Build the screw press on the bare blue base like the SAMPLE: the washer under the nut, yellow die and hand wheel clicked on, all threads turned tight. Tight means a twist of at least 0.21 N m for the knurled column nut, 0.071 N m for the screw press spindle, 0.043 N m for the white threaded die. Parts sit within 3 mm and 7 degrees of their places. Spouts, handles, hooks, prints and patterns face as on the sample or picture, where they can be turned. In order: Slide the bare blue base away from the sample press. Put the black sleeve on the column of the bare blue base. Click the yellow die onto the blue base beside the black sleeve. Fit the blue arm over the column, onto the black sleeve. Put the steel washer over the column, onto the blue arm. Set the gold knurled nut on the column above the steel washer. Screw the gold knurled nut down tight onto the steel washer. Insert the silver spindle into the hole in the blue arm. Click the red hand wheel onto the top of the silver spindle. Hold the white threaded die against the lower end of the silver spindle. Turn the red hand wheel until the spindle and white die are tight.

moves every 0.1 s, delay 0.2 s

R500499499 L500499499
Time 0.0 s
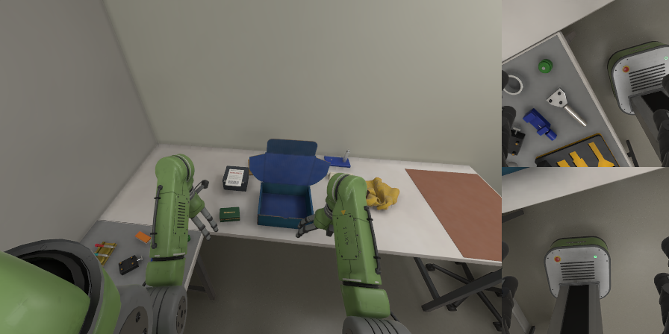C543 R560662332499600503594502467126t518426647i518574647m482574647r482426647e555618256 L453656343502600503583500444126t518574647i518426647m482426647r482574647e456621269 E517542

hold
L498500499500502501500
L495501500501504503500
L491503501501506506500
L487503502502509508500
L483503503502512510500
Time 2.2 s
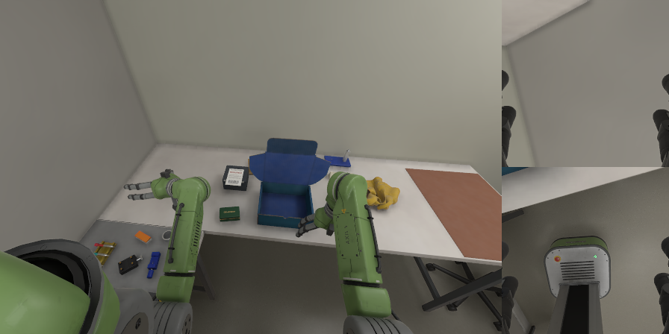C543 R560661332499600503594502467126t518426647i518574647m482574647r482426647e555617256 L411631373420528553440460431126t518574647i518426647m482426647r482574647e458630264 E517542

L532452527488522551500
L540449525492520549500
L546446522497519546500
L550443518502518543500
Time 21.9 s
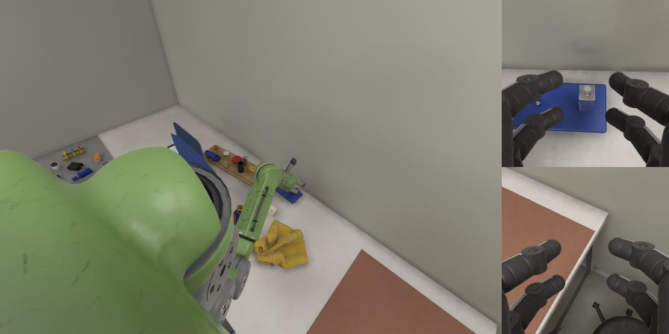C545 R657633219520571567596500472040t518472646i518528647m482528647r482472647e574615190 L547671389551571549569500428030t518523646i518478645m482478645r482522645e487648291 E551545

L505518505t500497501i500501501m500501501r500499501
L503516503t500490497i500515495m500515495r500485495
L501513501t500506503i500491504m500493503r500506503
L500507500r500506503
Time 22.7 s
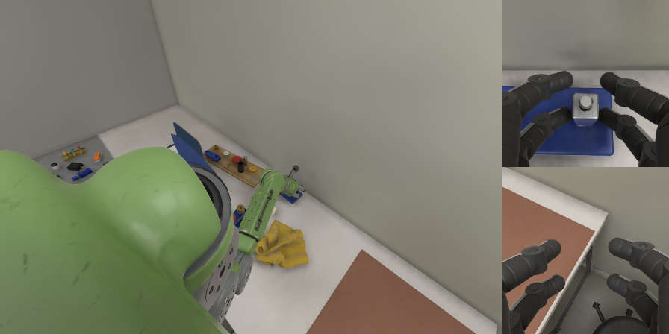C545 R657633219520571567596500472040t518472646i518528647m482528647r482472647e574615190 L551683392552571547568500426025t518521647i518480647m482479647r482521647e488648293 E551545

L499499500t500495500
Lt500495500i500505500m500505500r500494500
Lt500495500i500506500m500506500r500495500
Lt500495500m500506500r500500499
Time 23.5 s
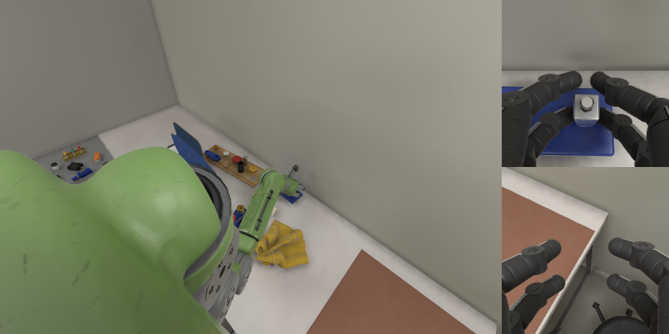C545 R657633219520571567596500472040t518472646i518528647m482528647r482472647e574615190 L551683392552571547568500426004t518510646i518491646m482486647r482515647e488648293 E551545

Lt500487493i500519489m500529484r500470484
Lt500495497i500509495m500519491r500479491
Lt500502500i500499500m500510496r500489496
Lt500506502i500493503m500504499r500495499
Lm500504498
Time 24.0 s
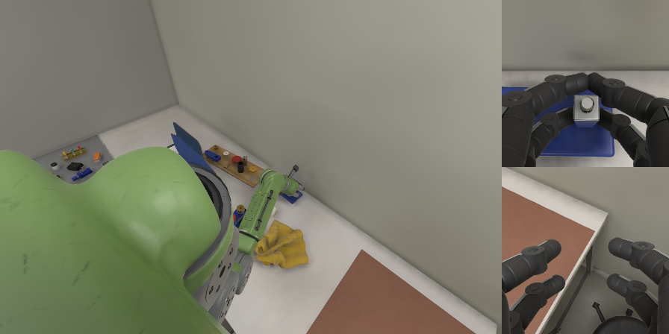C545 R657633219520571567596500472040t518472646i518528647m482528647r482472647e574615190 L551683392552571547568500426000t518508644i518496643m482486646r482514646e488648293 E551545

Lt500498499i500503499m500513495r500487495
Lt500483491i500523486m500531483r500469483
Lt500472482i500537471m500544468r500455468
Lt500477485i500531476m500543470r500457470
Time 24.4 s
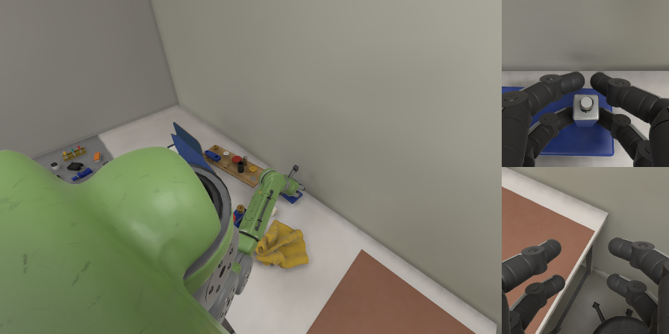C545 R657633219520571567596500472040t518472646i518528647m482528647r482472647e574615190 L551683392552571547568500426000t518508643i518496643m482486646r482514647e488648293 E551545

Lt500485490i500522485m500535478r500464478
L499499498t500491495i500513493m500527486r500472486
L501499494500501500500t500498499i500504498m500518492r500481492
L503499489500502500500t500505502i500495503m500508497r500491497
L506499482500502500500t500508502i500490503m500505498r500496498
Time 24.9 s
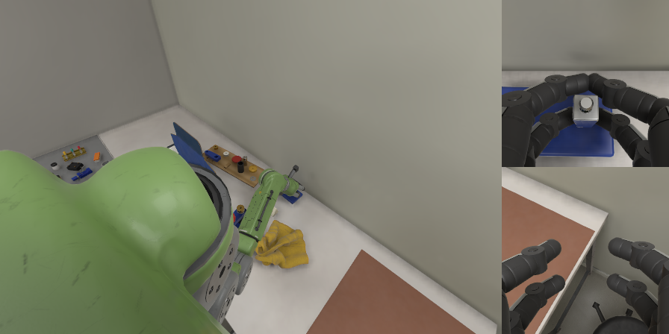C545 R657633219520571567596500472040t518472646i518528647m482528647r482472647e574615190 L551683392552571547567500426000t518507643i518496642m482485647r482513646e487648292 E551545

L509500477500503500500i500491503
L511501473499504500500t500495498i500506497m500523491r500489495
L512501470499504500500t500479490i500527484m500545477r500473484
L512501470499504500500t500470482i500540470m500557462r500463472
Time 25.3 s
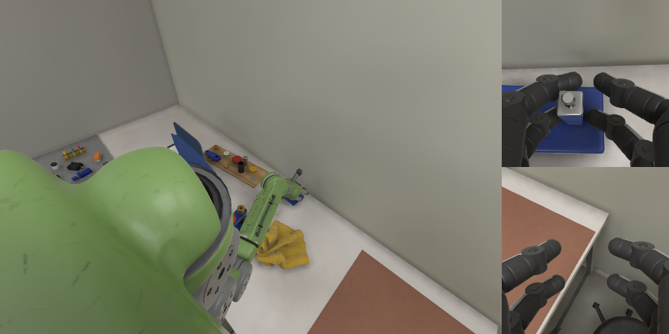C546 R657633219520571567596499472040t518472646i518528647m482528647r482472647e574615190 L555683384554571546564501423008t518513644i518489644m482475649r482507644e487649287 E551545

L512500471499503499500t500478485i500532475m500554463r500466473
L512500471499503499500t500485491i500524484m500546473r500472482
L512500471499503499500t500492495i500515491m500539481r500480489
L512500470t500498499i500507497m500530488r500489495
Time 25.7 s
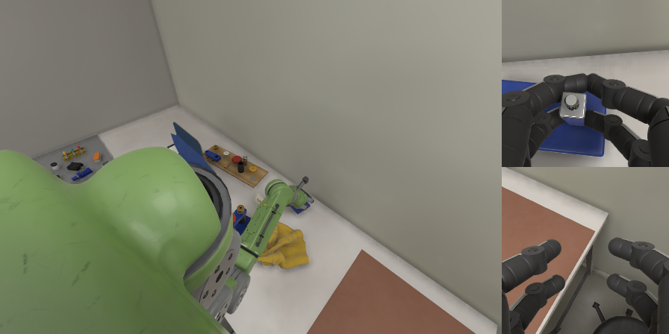C546 R657633219520571567596500472040t518472646i518528647m482528647r482472647e574615190 L559683374556571543560501420000t518506641i518496641m482478648r482504642e485650281 E551545

L512500469499500499500t500505502i500497502m500520493r500498500
L513500468499499499500t500510503i500490504m500513496r500505502
L514500469r500504502
L515501470499499500500t500496498i500505497m500526490r500492496
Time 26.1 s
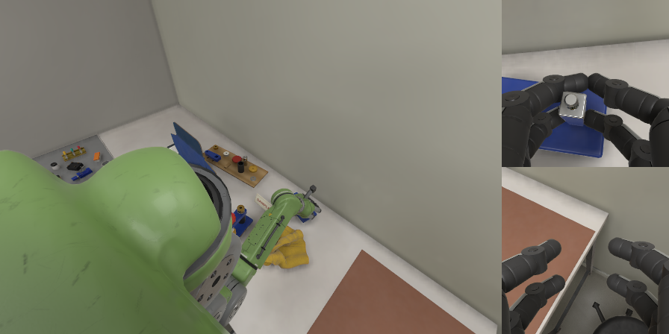C546 R657633219520571567596500472040t518472646i518528647m482528647r482472647e574615190 L564683363556571543560501420002t518511643i518493643m482477649r482506644e482650276 E551545

L516501470499498500500t500479490i500527484m500543477r500474484
L517500471499497499500t500469481i500540470m500556462r500462471
L518500473499497499500t500478486i500531477m500553464r500465474
L519500475499496499500t500485491i500522485m500546473r500472482
